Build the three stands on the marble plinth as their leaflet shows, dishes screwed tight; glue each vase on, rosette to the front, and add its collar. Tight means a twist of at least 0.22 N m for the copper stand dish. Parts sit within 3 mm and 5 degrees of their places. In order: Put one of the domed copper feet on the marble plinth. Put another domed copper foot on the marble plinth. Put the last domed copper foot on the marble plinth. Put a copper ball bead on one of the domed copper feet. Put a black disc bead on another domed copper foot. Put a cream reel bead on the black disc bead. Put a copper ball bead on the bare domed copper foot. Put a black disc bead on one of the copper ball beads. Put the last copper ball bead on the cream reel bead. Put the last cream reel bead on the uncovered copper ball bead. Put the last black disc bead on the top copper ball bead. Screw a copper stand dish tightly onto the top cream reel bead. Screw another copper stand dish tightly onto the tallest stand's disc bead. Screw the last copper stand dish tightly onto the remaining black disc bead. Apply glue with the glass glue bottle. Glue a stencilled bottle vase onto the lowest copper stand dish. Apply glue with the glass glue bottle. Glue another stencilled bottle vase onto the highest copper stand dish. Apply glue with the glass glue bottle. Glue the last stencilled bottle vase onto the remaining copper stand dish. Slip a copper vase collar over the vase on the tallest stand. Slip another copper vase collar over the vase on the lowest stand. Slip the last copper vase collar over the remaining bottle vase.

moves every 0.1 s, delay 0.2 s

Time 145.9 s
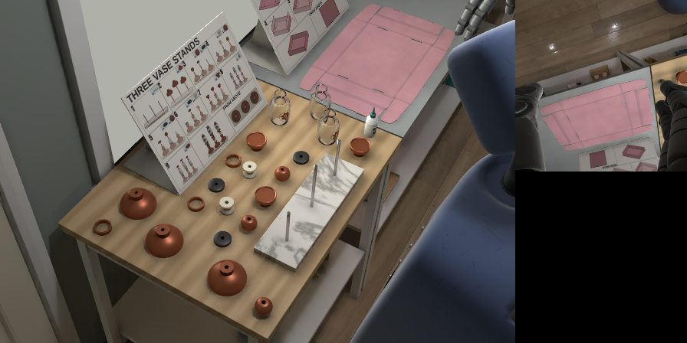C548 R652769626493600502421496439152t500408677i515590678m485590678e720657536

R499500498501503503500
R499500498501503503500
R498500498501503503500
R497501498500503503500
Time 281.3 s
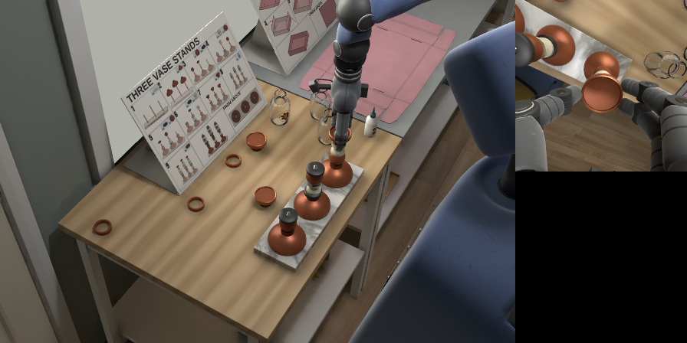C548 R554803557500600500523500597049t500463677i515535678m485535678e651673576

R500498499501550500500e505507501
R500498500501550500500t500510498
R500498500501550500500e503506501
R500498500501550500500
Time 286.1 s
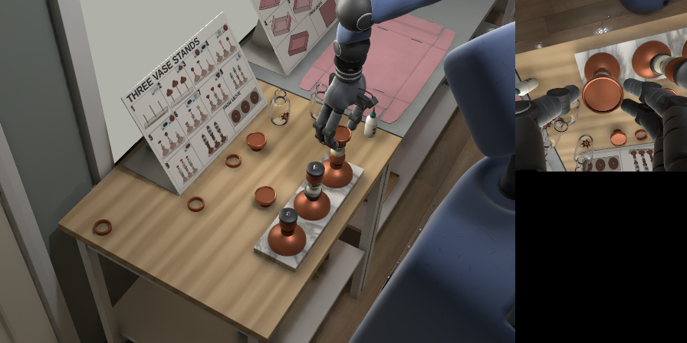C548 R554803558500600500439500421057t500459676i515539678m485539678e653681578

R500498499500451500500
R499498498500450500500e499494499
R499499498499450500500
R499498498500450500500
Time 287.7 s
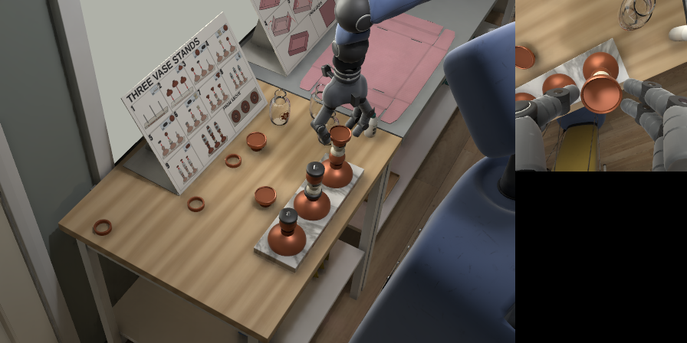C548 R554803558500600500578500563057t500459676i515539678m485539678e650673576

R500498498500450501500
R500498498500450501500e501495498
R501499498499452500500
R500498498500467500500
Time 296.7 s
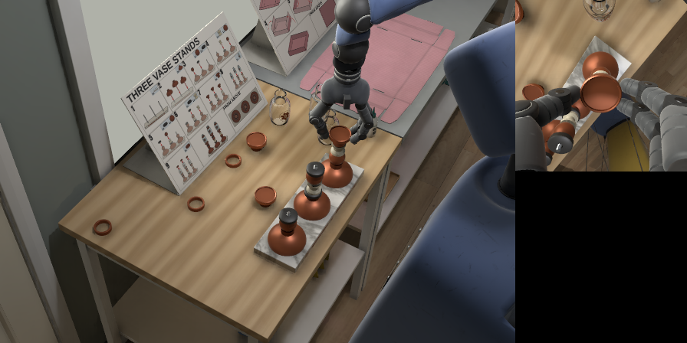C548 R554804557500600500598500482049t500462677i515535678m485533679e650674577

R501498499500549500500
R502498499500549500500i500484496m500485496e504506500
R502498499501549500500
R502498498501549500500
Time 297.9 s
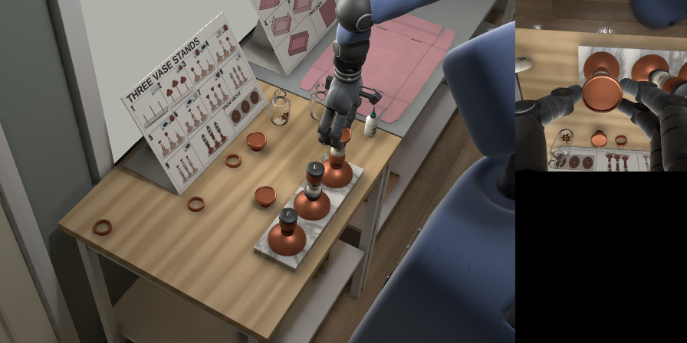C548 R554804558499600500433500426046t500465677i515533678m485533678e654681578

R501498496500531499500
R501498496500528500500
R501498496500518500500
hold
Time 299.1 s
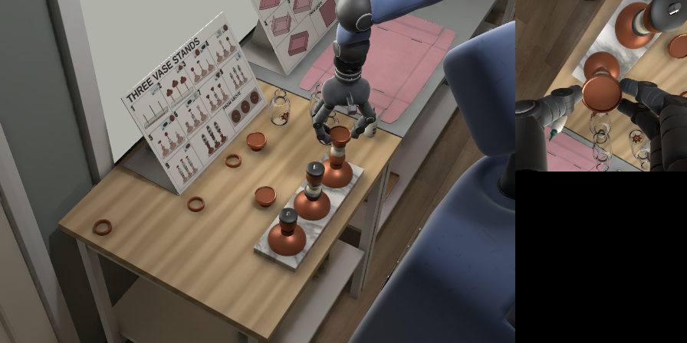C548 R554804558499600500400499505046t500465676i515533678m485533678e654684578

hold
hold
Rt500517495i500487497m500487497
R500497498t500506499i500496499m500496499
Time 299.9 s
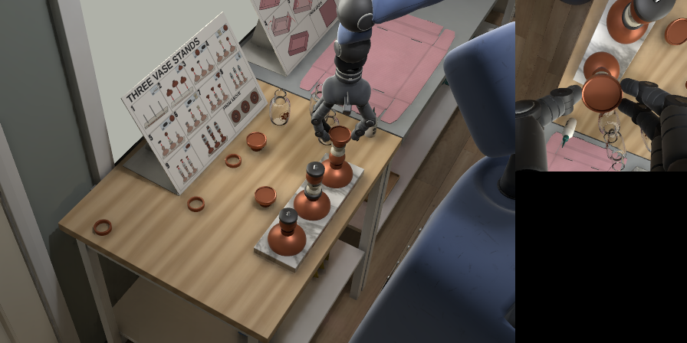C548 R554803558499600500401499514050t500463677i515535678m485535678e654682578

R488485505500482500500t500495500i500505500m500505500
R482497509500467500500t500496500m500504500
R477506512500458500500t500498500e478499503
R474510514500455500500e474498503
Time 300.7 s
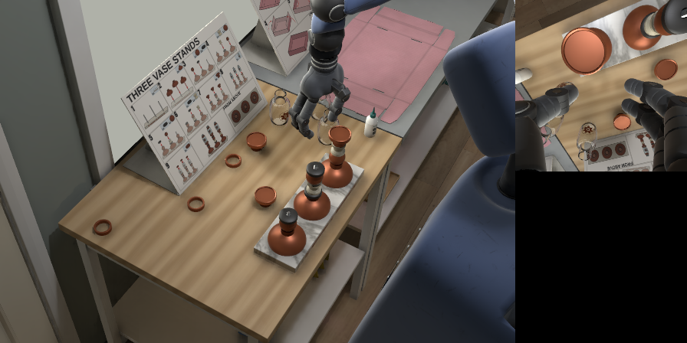C548 R539803567500600499428500431060t500458677i515540678m485541678e638678579

R474510514501455501500e471499500
R474510514500455501500e473500500
R473510514500455501500e471499499
R474511514501455501500e469499498
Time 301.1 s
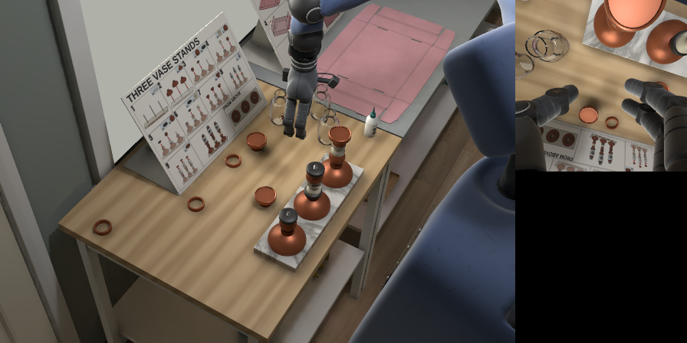C548 R529808573500600499477499403060t500457677i515541678m485541678e629677579

R474510514501455501500e469498497
R474510514500455501500
R475511513500455501500
R477512512501455501500e468499495
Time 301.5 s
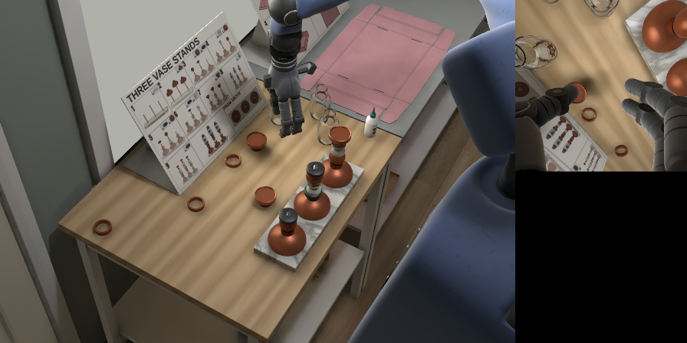C548 R517813580500600499548499413060t500457677i515541678m485541678e612676578

R478512511501454501500
R480513509500456501500
R482520509500467501500e480521501
R484525508501478501500e485536505
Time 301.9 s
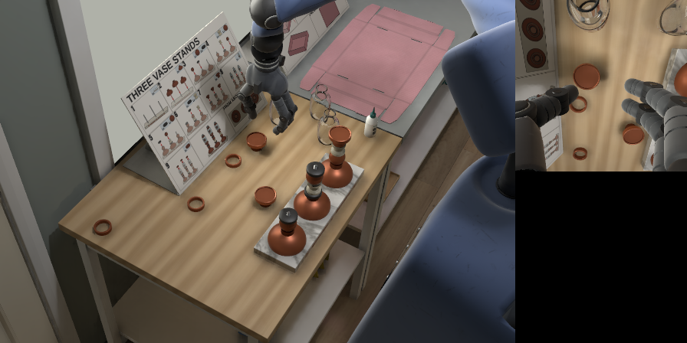C548 R507819585500600499592499460060t500457677i515541678m485541678e600675576

R489527506501489501500e493541507
R495522502e500538507
R499512500e503525505
R500503498
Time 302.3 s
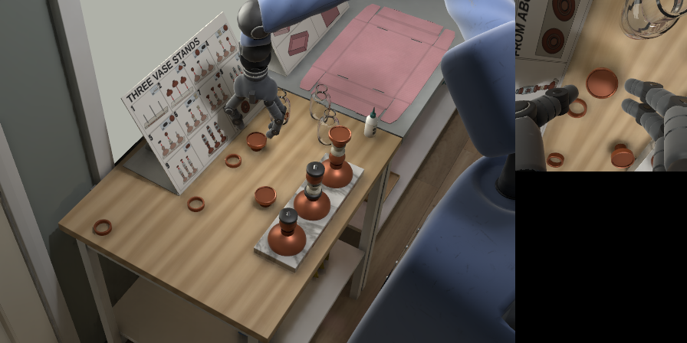C548 R502830589500600500598500480060t500457677i515541678m485541678e596689578

hold
hold
R500508497
R501517497500500499500
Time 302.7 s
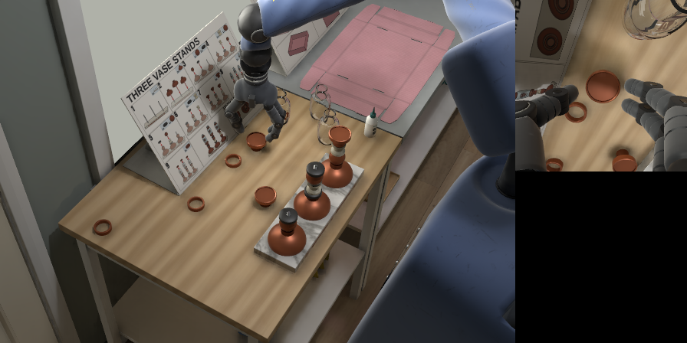C548 R502831588500600500598500480060t500457677i515541678m485541678e597691578

R501518497
R500512498
R500505498
hold
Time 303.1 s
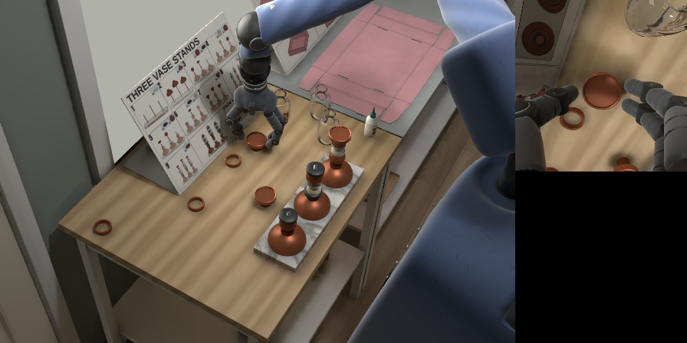C548 R503838588501600500598499480060t500457677i515541678m485541678e595695579

hold
hold
R500499499
Rt500505500i500495500m500495500
hold
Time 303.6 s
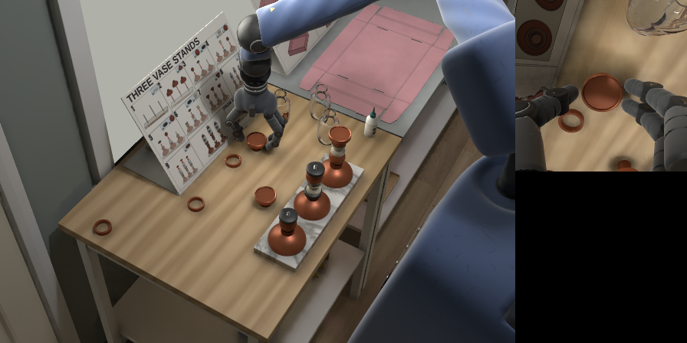C548 R503839588500600500598500480060t500457677i515541678m485541678e595695579

Rt500505500m500495500
Rt500505500i500496500m500495500
Rt500505500i500496500m500495500
Rt500500499i500501500m500499500
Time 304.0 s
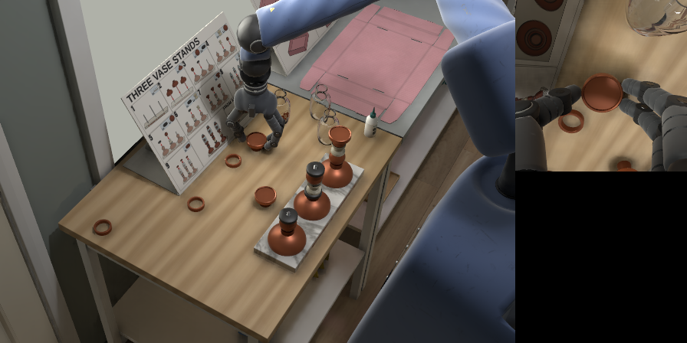C548 R503839588500600500598500480051t500462677i515536678m485536678e595695579

Rt500504499i500498500m500498500
Rt500508498i500495499m500496499
Rt500510498i500493499m500493499
Rm500493498
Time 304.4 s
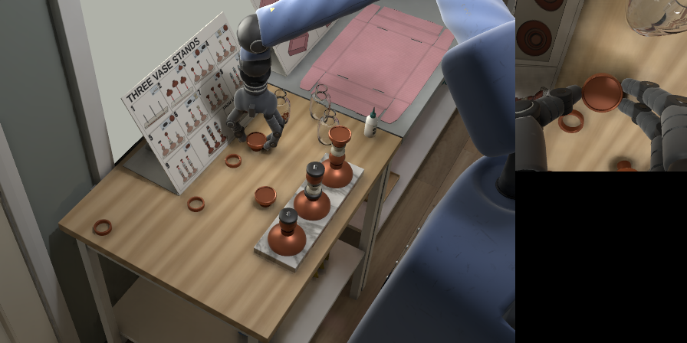C548 R503839588500600500598500480048t500464676i515536678m485535678e595695579

R500493498t500509498i500492498m500492498
R501484497
R505473492500494500500
R513465483500483500500
R520459473500474500500
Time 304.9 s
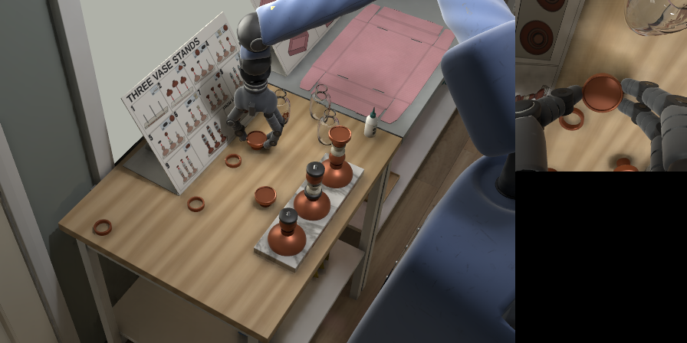C548 R503835587500600500598500480047t500465676i515535678m485534678e597692579

R523455468500470500500e531479502
R525454466499467500500
R527456465499465499500
R527459463499464499500
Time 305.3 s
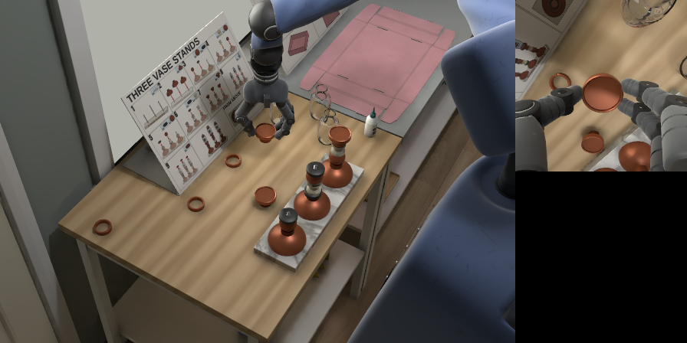C548 R511818576499600501598501517047t500465676i515535678m485534678e610680579

R528462460499462499500
R531466458499461499500e524472493
R533471455499461499500e524474493
R533477455499461499500e522481494
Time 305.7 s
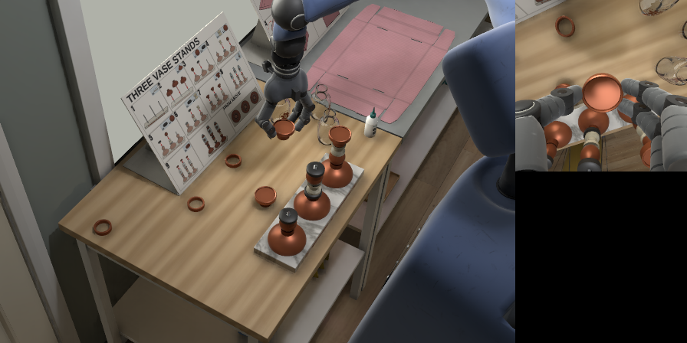C548 R521804563499600501580500559047t500465676i515535678m485534678e618671577

R531484458499460499500e518487495
R528489462499460499500e515490496
R526493464499462499500e513493497
R522495469499468499500
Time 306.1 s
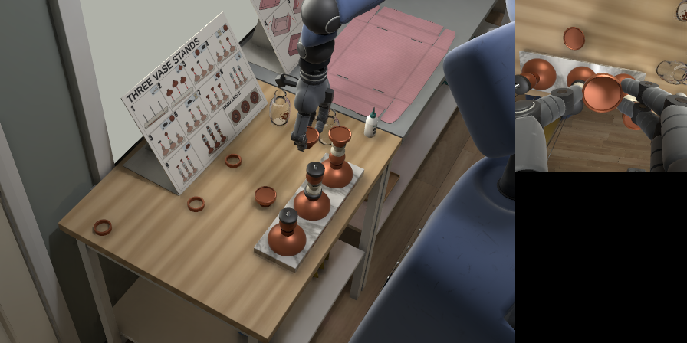C548 R536794544499600501529499596047t500465676i515535678m485534678e629660574

R517496476499477499500
R510497485499486499500
R504498492
hold
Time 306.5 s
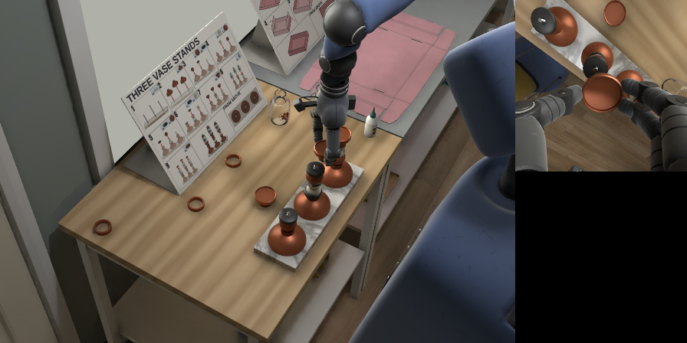C548 R544792533499600501490499600047t500465676i515535678m485534678e632658573

hold
R500499499
R495500498500494500500
R485501497501484500500
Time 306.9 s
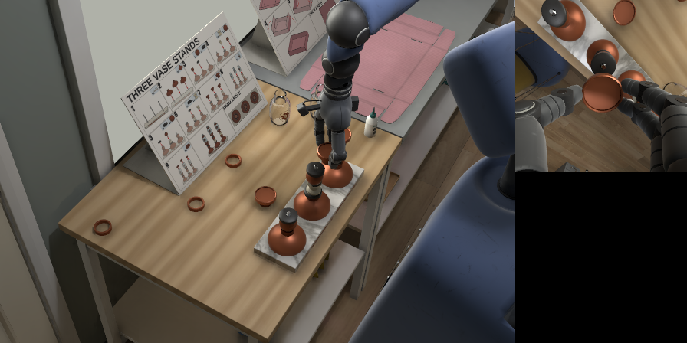C548 R545792532500600500485500599047t500465676i515535678m485534678e632658573

R480502496502481500500e477497499
R483504496501484500500e481498499
R491504497501490500500e490502500
R497505498
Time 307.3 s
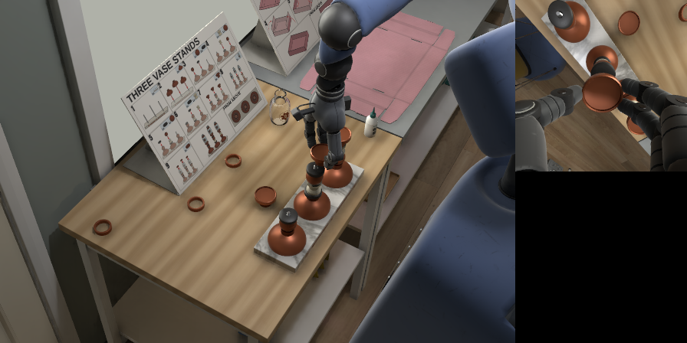C548 R539793531500600501466499594047t500465676i515535678m485534678e623656573

R500505498
R500504498
R500503498
hold
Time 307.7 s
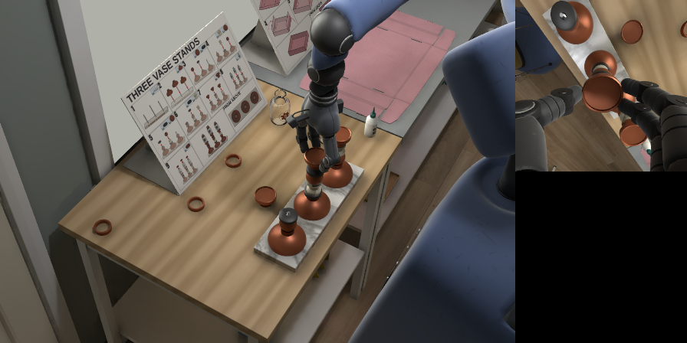C548 R538796531500600502460498592047t500465676i515535678m485534678e621658573

hold
R499500499500520500500
R499500499500540500500t500510498e501506502
R499500499500549500500
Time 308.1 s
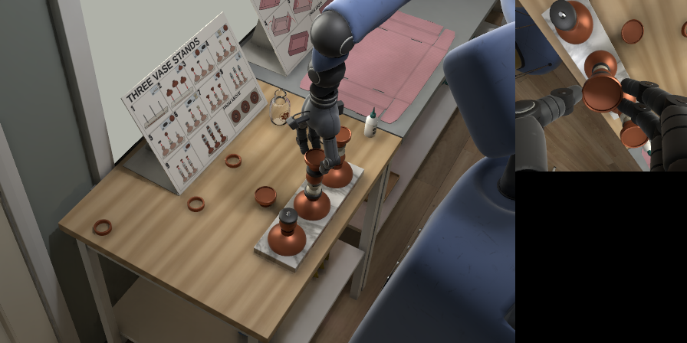C548 R538797531499600502462498593047t500464677i515535677m485534678e621659573

R498500499501550500500
R498500499501551500500e500506503
R498500499501551500500
R499500500501550500500
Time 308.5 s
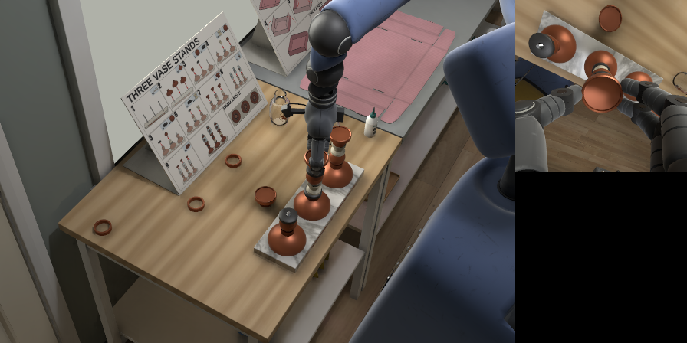C548 R537797530501600501530498595047t500464677i515535677m485533678e621661574

R499500500501550500500e504507503
R499500500501550500500
R499500500501550500500e504507503
R500500501501551500500
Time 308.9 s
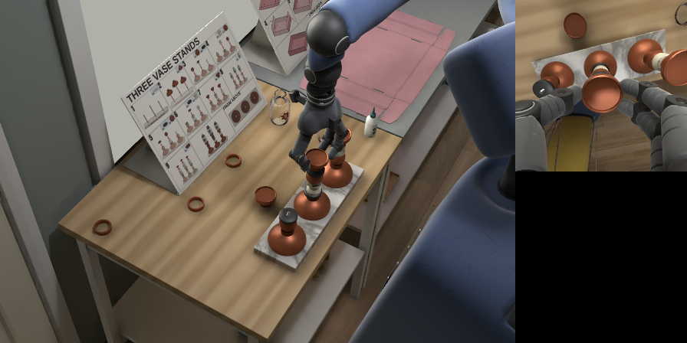C548 R537797531501600501581498559047t500464677i515535677m485534678e621662575

R500500501500551500500e507509503
R500500501500550500500
R500500501501550499500e505507503
R501500500501551499500
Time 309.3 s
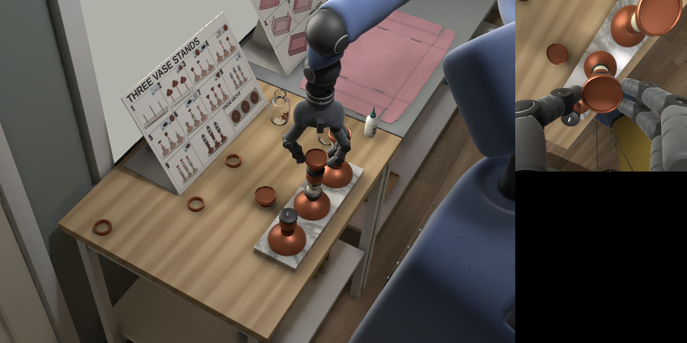C548 R537797531501600499598499482047t500465677i515535677m485534678e623666576

R501500500501551500500e508507503
R502500500501550500500
R502499500500550500500
R502500500500550499500e508508503
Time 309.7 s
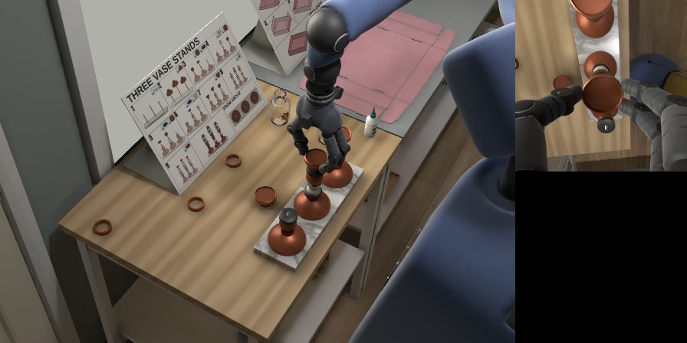C548 R537797531501600499562499421047t500465677i515535677m485534678e625668577

R502500499500551499500
R501499499501551500500e506507502
R502500498501550500500
R502500498501550500500e505506502
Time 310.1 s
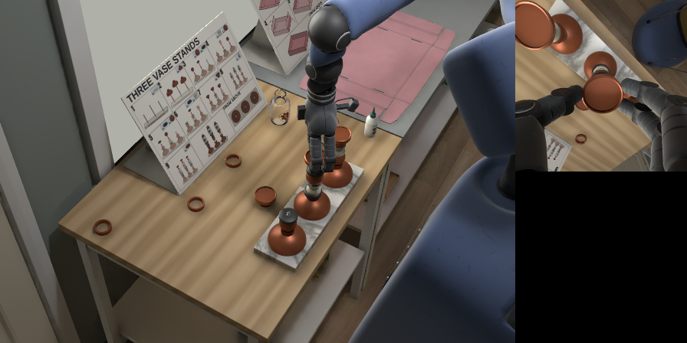C548 R537797531500600498495498400047t500465677i515535677m485534678e627671578

R501500498500550500500
R501500498500550500500e504506501
R501499498500550499500
R501499497500549499500
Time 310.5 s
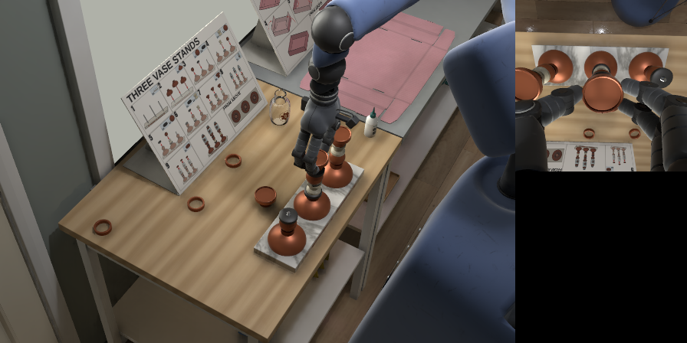C548 R538797531498600499430498429047t500465677i515535677m485534678e628672578

R501500497500549500500e503506501
R500500497501549500500
R500499497501548500500
R500500498500547500500e500503500
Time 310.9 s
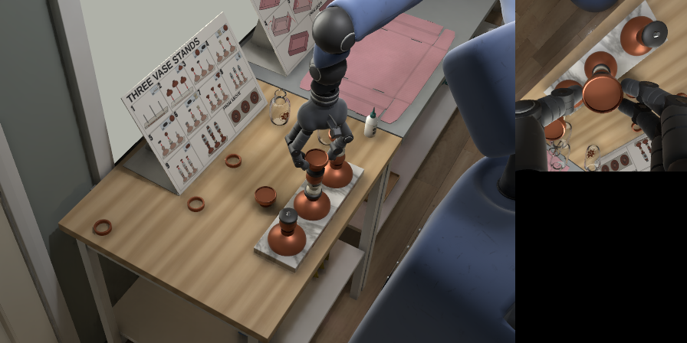C548 R538797531498600500400498493047t500465677i515535677m485534678e628674579

R500500498500547500500
R499499498500535499500
R499500498500517500500
hold
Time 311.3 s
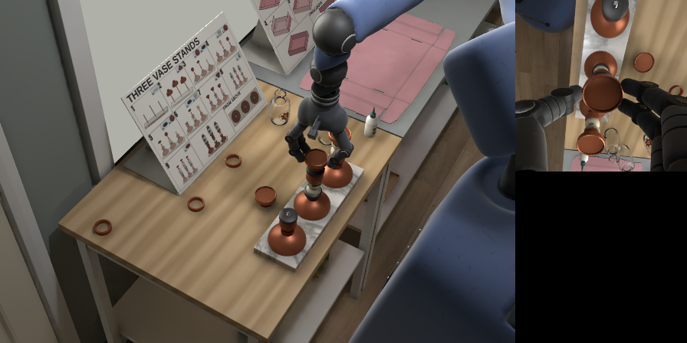C548 R538797531498600501417498556047t500465677i515535677m485534678e627675579

hold
hold
R500499498500501499500t500505499i500497500m500496500
R500499498500502499500t500499500i500501500m500501500
